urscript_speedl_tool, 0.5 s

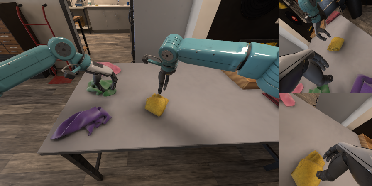R 109 355 410, -12 96 -26, 40 29 87, 44, tips 15 17 124, 21 76 125, 4 77 125. L -147 327 384, 0 100 0, -89 0 -46, 26, tips 15 -26 124, 21 -67 125, 4 -67 125. Base. Head 0 43. Camera 1280, 0 68 73, 100 0 0

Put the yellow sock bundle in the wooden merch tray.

speedl(in_tool([0.000, -0.049, 0.010, -0.58, 0.01, 0.13]), a=5) # right
rq_move(137) # right
set_thumb([0.000, 0.000, 0.000]) # right
set_index([0.000, 0.000, 0.000]) # right
set_middle([0.000, 0.000, 0.000]) # right
speedl(in_tool([0.000, 0.000, 0.000, 0.00, 0.00, 0.00]), a=5) # left
rq_move(186) # left
set_thumb([0.000, 0.000, 0.000]) # left
set_index([0.000, 0.000, 0.000]) # left
set_middle([0.000, 0.000, 0.000]) # left
set_base([0.000, 0.000, 0.000])
set_head([0.00, 0.00])
